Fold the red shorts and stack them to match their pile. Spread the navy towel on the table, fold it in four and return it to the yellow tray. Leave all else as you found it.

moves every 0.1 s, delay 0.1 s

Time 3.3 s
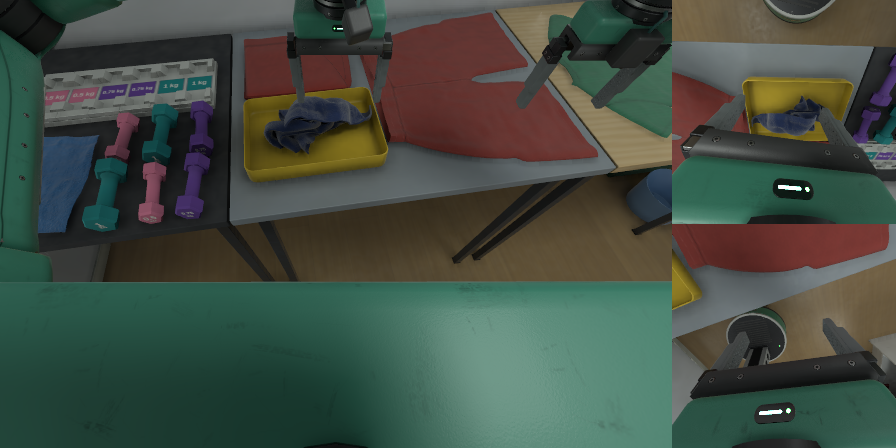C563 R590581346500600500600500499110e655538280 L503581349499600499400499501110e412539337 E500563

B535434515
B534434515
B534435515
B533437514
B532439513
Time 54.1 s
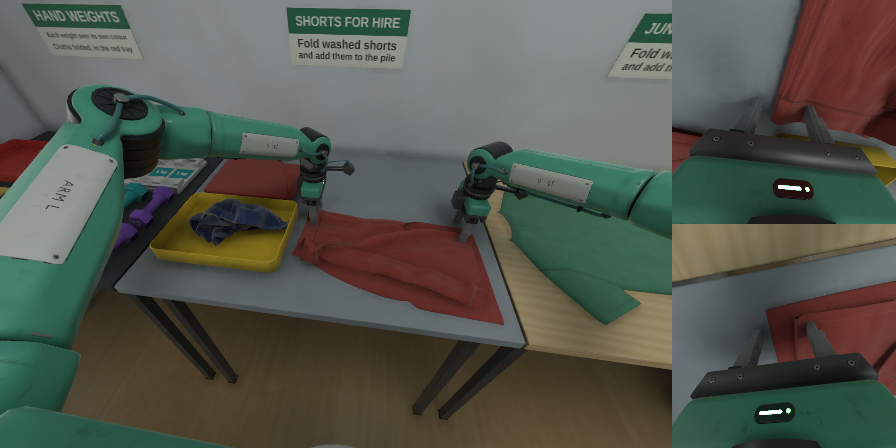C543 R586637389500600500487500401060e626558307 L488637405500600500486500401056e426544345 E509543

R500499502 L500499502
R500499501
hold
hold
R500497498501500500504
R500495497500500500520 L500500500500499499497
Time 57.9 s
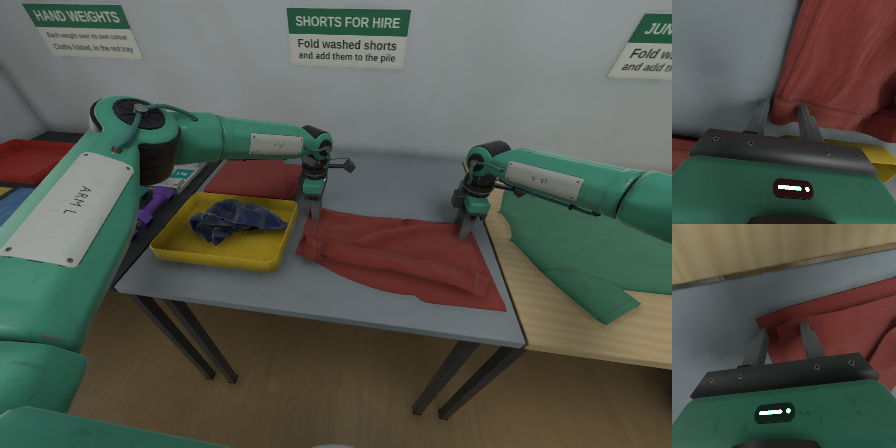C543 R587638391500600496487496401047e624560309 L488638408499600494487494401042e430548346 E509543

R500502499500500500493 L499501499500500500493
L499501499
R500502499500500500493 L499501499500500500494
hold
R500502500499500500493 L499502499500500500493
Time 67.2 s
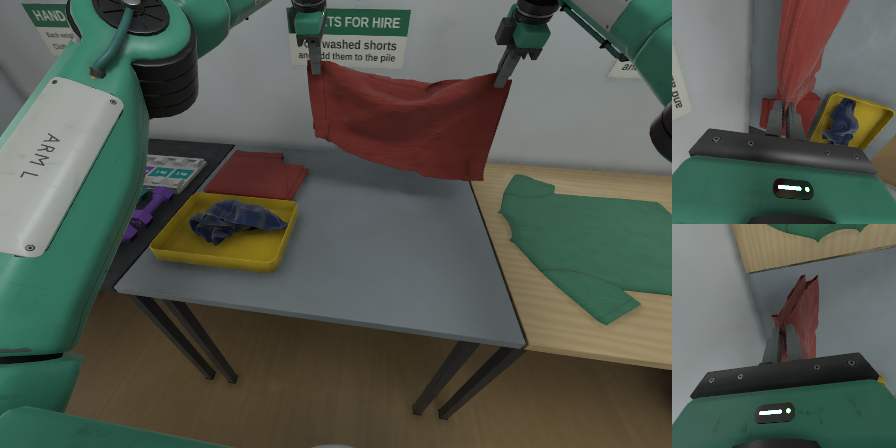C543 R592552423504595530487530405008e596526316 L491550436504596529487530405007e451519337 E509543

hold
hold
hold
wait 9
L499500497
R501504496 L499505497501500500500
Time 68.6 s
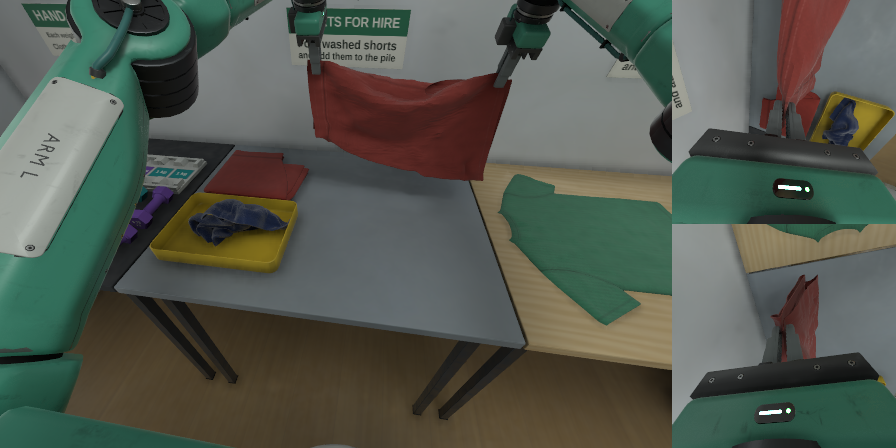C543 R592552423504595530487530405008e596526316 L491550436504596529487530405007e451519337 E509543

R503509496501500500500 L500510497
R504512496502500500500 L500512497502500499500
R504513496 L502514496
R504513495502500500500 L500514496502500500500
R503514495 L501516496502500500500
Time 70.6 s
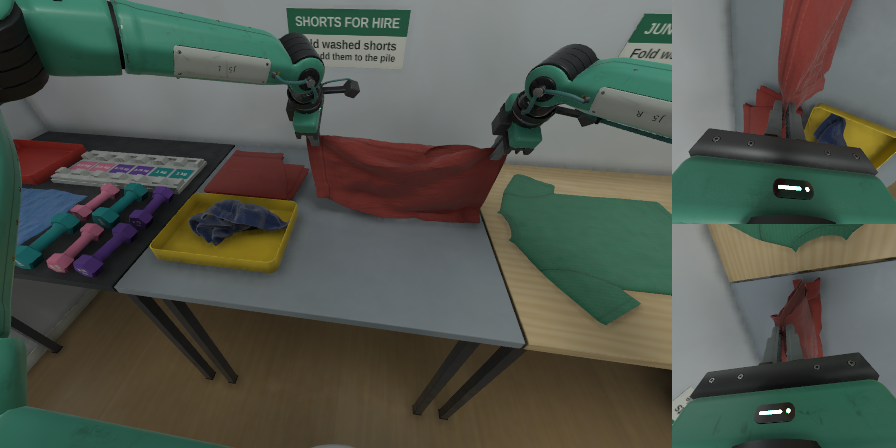C543 R593585399506588546489547412008e636535293 L490584412506588547488547413007e415513331 E509543

R497515474503500499500 L496515473503500500500e486505498
R497516475503500499500 L496516474503500500500e483513501
R496517475503500500500 L495518474503500500500e486511500
R496517475503500500500 L496518474503500499500e491504498
R497517475503500499500 L496518474503500499500e492504499
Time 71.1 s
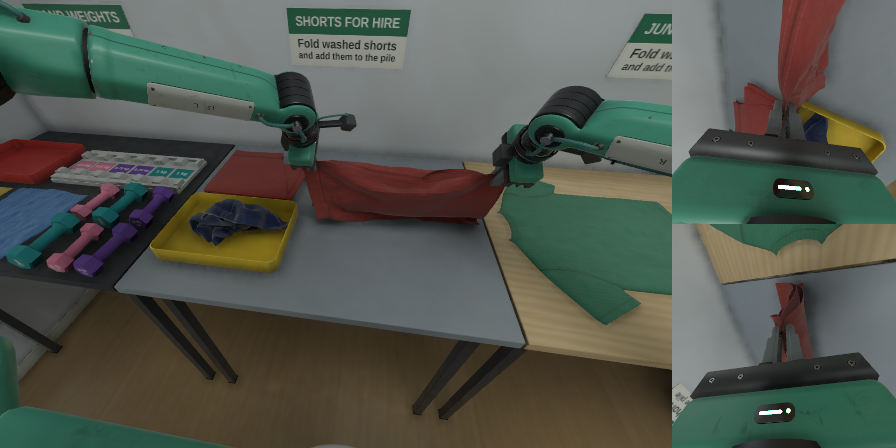C543 R592594386507585551489552415008e644538284 L488593398507585552488552416007e406515329 E509543

R496517476503500499500 L496517475503500500500e489514503
R496518477503501500500 L496519475503500500500e488518504
R496519477503501500500 L496519476
R497518477503500499500 L496518476503500500500
R497517477503500499500 L496518477503500500500
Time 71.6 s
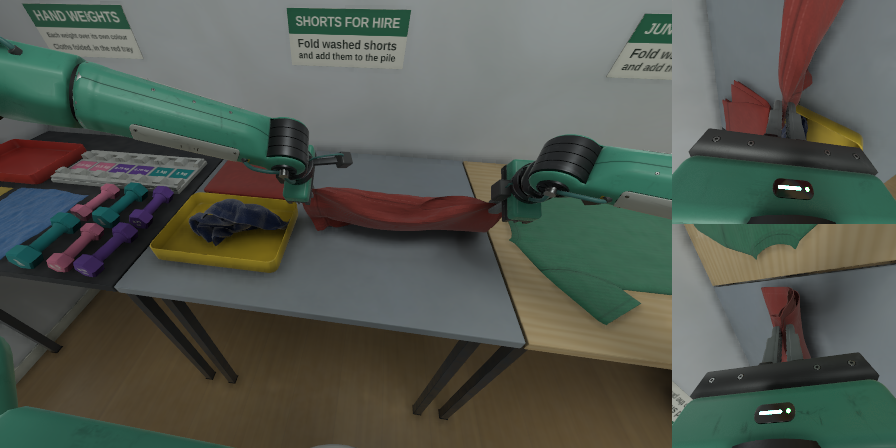C543 R590605374508582556489557418008e650543277 L486603385508582556489557418007e400520329 E509543

R497517477502500500500 L497519477503500500500
R497517478502500500500e506507491 L497519479
R497517479503500499500 L497519479502500499500
R497516480503500499500 L496518480503500499500
R497516481502500500500 L496518481e497519506
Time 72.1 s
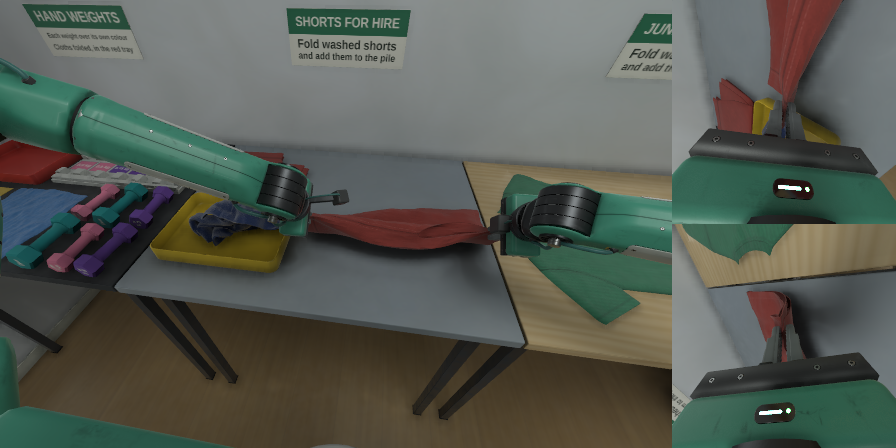C543 R589614363508579560490561421008e654547271 L485613374509579560489561421007e398525330 E509543

R497515482502500500500 L497517482502500500500e495525507
R497515482503500499500 L497517482502500500500
R497513482 L497516482503499500500
R498513482502500500500 L497514483
R498512483 L498513483502500500500
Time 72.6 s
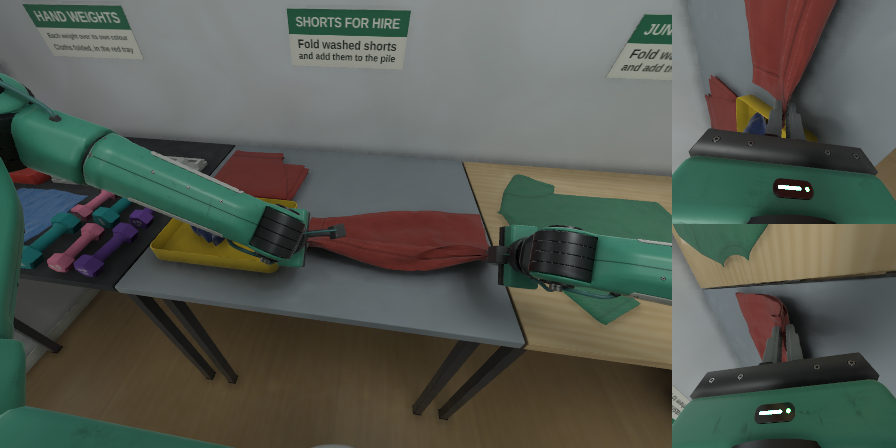C543 R587623353509577563490564424008e656553267 L483623365508577564490564424007e397535334 E509543

R497511484501500500500 L497512484
R497510485 L497511484
R497510486 L497510485
R498509487501500500500 L498509486501500500500
R498508487 L498508487
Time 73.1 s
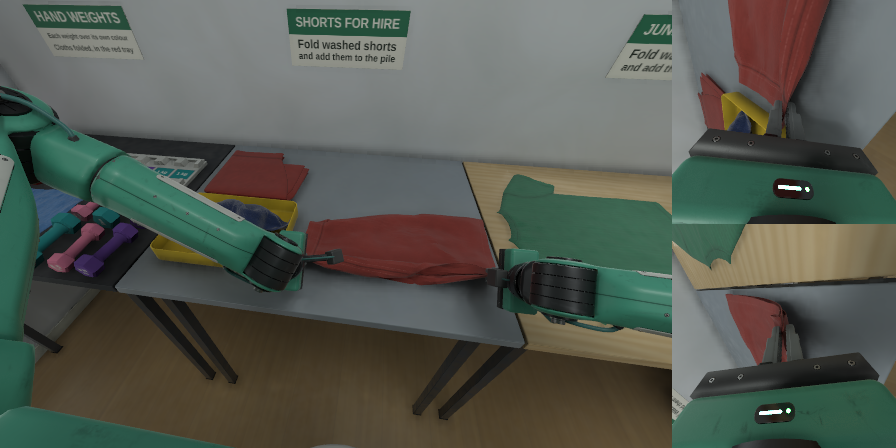C543 R586629346508576565490565425008e658558264 L482629357508576565490565425007e398541336 E509543

R498506488 L498507488
R498505490e501501501 L498506489e503506502
R499503494 L498503493e502503501
R499500497 Le501501500
L499499499
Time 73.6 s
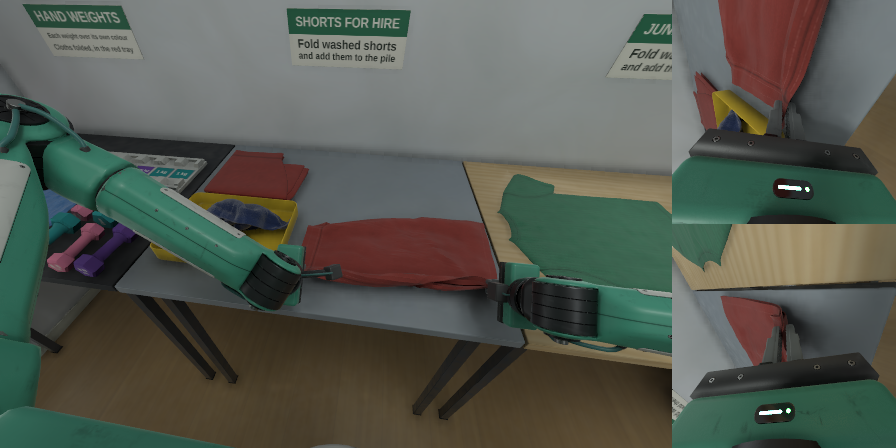C543 R586632341508575565490566425008e658559263 L482632352508575565490566425007e399544337 E509543

hold
L499499499501500499500
hold
R499499500 L499500499500500500500
hold
R500500500
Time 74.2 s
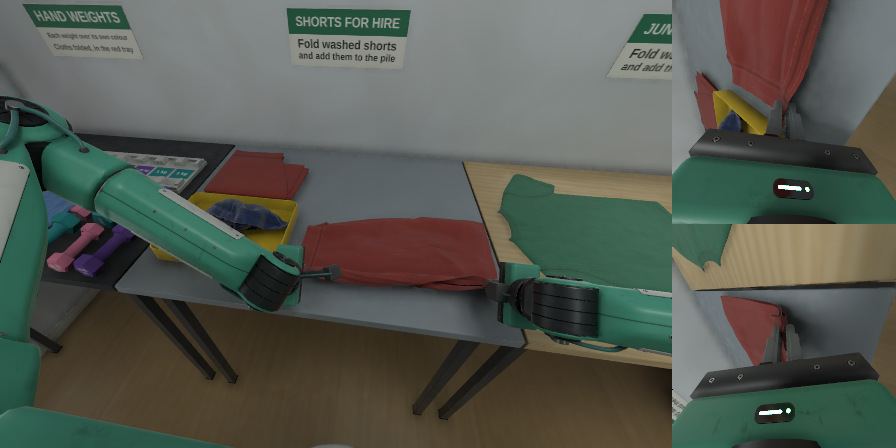C543 R586632341508575565490566425008e658559263 L482632352509575566490566426007e399545337 E509543

hold
R499499499
hold
R499499499501500500504 L499499499500500500505
R500500499 L499500499
R500500499500500500522 L499501498500500500519
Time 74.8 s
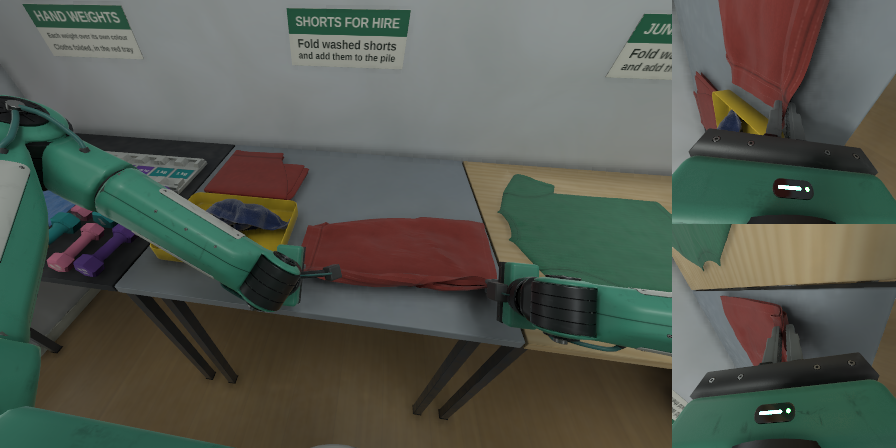C543 R586632341508575565490566425008e658559263 L482632352509575565490566425011e399545337 E509543

R499499498 L500499498
R498496496500500499510 L499497496500500500510
R498493493 L499494493
R498491490499500500500 L498491490e500493499
R498489487497500501500 L498489488498500500500e500488498
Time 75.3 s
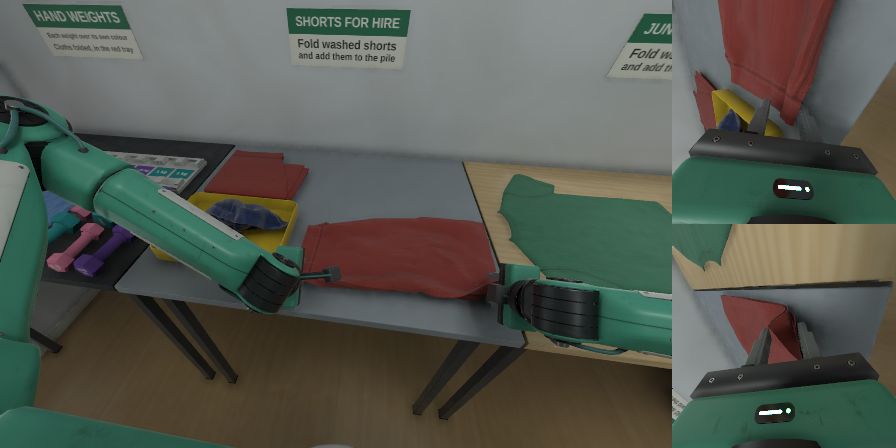C543 R585631340509575565490566425040e658559262 L481631351509575565490566425040e398544337 E509543

R497486485495500501504 L498488486496500500504e497488496
R497483485494500501500 L498486485494500501500
R498481488493500501504 L498484488493500501503
R501479494491500501500 L498481492492500501500
R502477501489500501505 L498479497491500501504
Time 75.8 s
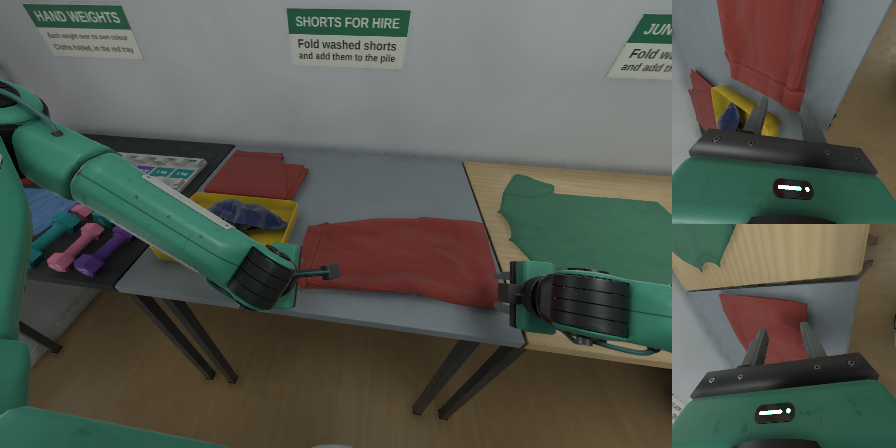C543 R585624333508581558489559420048e660555258 L481625344508580559489560420047e397537334 E509543

R504474506488500501500e496478505 L498477501490500501500
R505472510487500502504e495478507 L498476503489500502504
R507471513486500502500 L497475505488500502500
R508473514486500502503 L498474506488500501505e491483487
R507475516487500502500 L498476507488500501500e494486490
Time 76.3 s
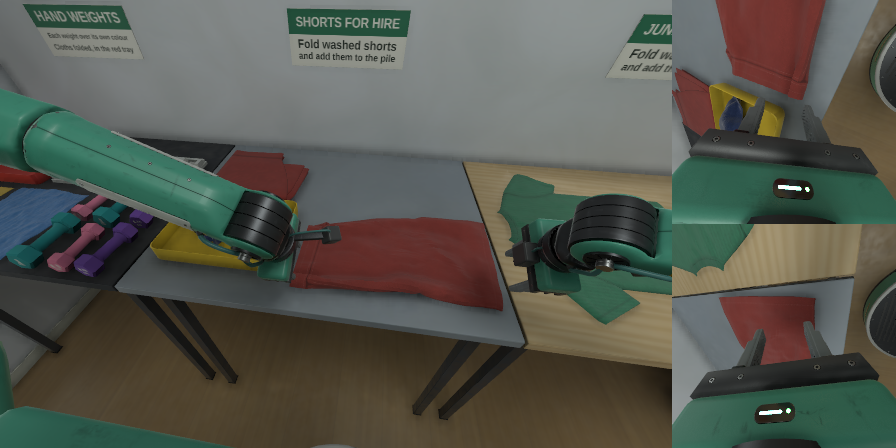C543 R588610338505592539488539409057e658546260 L480613345505590543488543411055e391527328 E509543

R507478517489500502500 L498478507488500501500e497490493
R508480519490500501500 L498480507488500502500
R509481520491500501500 L500482508489500501500
R509483521492500501500 L501484508490500501500
R508486521492500501500 L501486509491500501500
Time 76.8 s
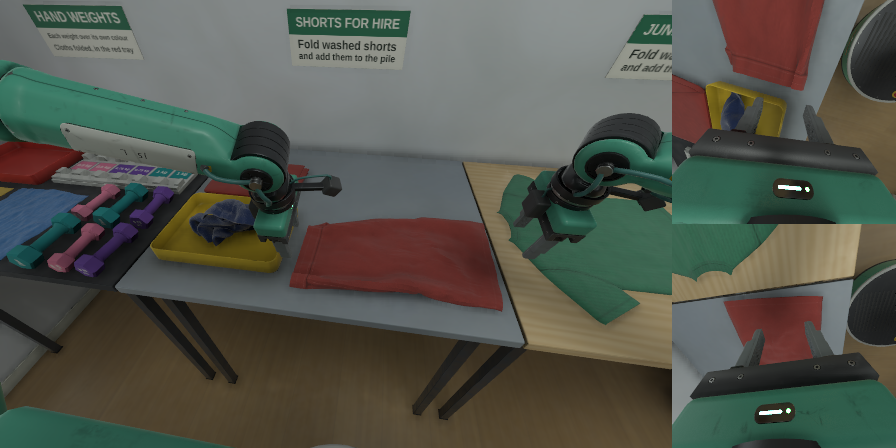C543 R592600346503598520487521403060e654539268 L479603349503597524487524404060e389522324 E509543

R507488520493500501500 L501487509491500501500
R507490518494500501500 L501490508492500501500
R506492516495500500500 L501492506494500501500
R504494511497500500500 L501494504496500501500
hold
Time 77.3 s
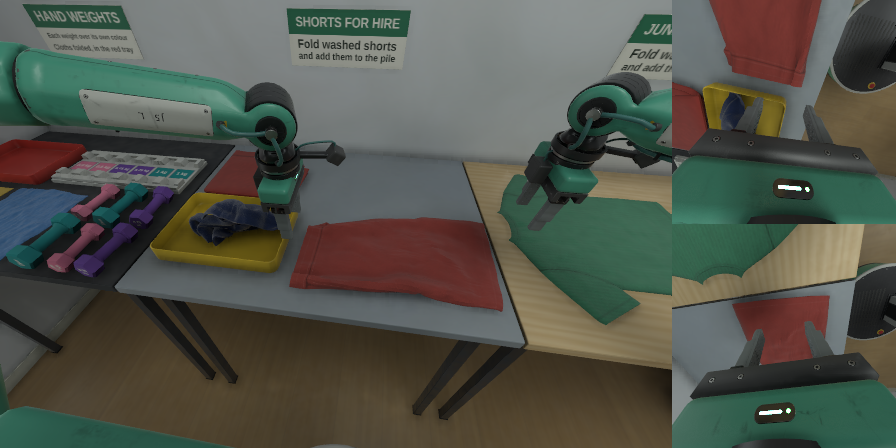C543 R596593358500600506487506401060e648537276 L480596354501600507487507401060e391522325 E509543

hold
R499499499
L499499499
hold
hold
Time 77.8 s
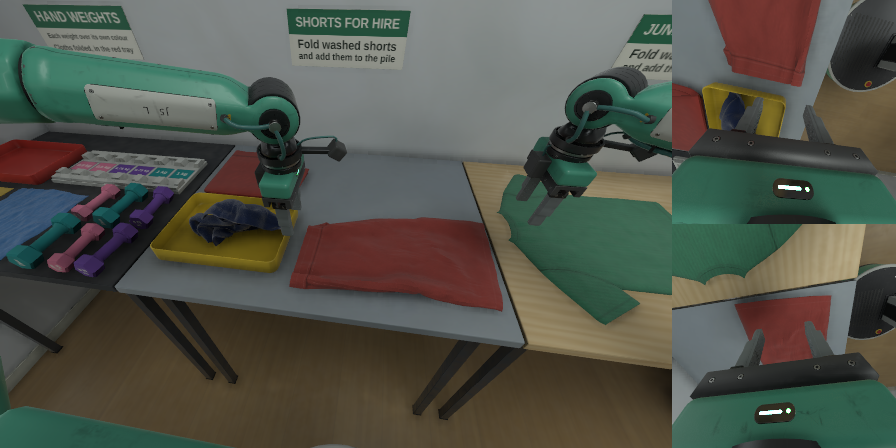C543 R597593360500600505487505401060e648536278 L480595355501600505487505401060e392522326 E509543

L499499501
hold
L499500500
hold
hold
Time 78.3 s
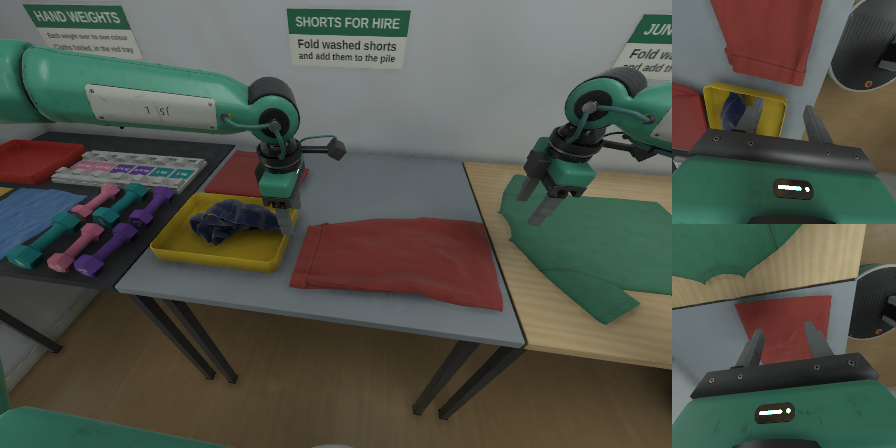C543 R597593360500600505487505401060e648536278 L480595355501600505487505401060e392522326 E509543

L500499499
B505500500
B517500500
B530500500
L500502504 B541500500
B547500500
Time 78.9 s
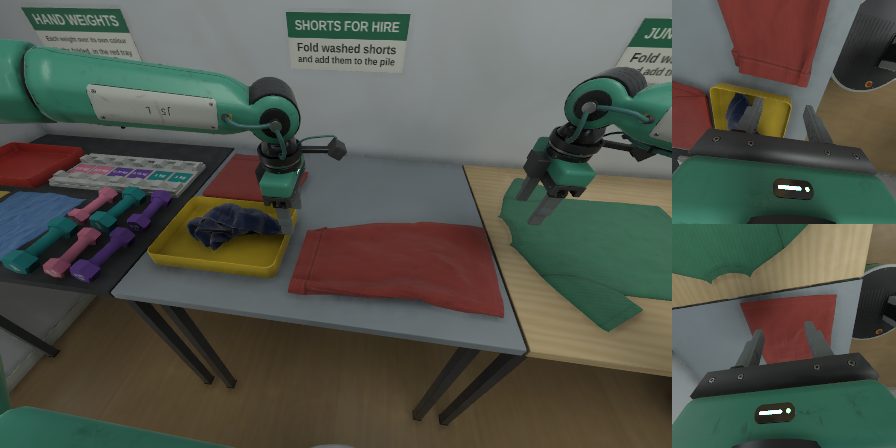C543 R597592361501600506487506401060e648537282 L480595356501600506487506401060e393523330 E509543

B547500500
B542500500
B533500500
B521500500
hold
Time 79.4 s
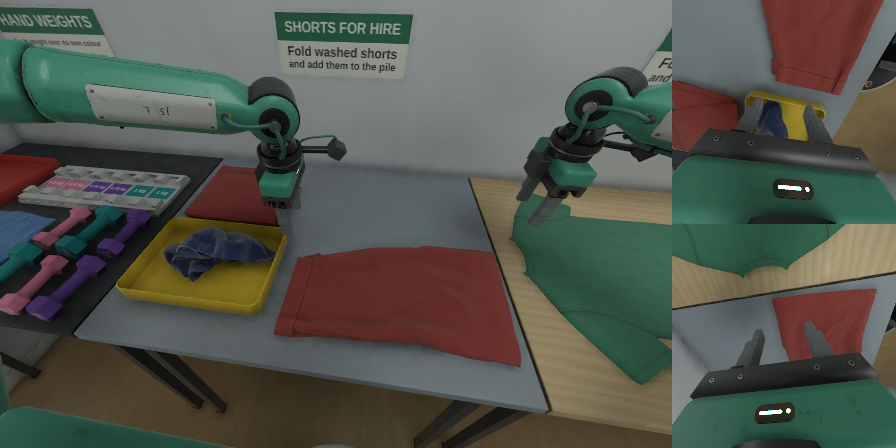C544 R597593359500600505486505401060e648536276 L480596355501600505487505401060e392522325 E509543

hold
hold
hold
hold
hold
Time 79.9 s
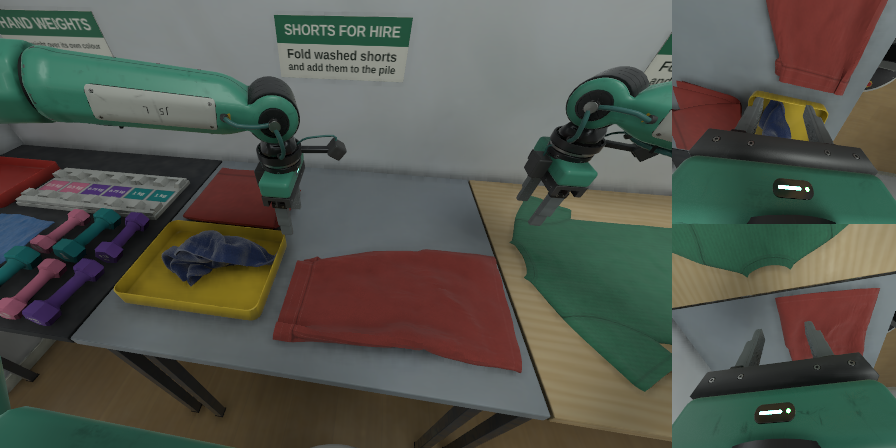C543 R597592360500600506487506401060e648536278 L480595355501600505487505401060e392522326 E509543

hold
hold
R496499500500497500500 L503499495501497499500
R493500502499494500500 L507500492501494499500
R491500503499492500500 L510500489501492499500
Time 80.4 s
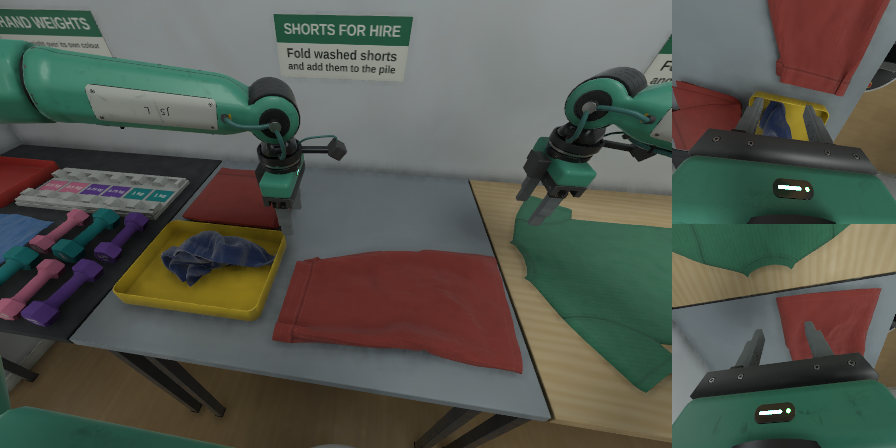C543 R596593360500600505488505401060e647536278 L481595355501600505488506401060e392522326 E509543

R490500503500491500500 L511500488501491498500
R489500502500490500500 L512500486502491498500
R488501502499490500500 L513501485502490498500
R487502503499489500500 L514501484502489498500
R486503504499487500500 L515502484502488498500
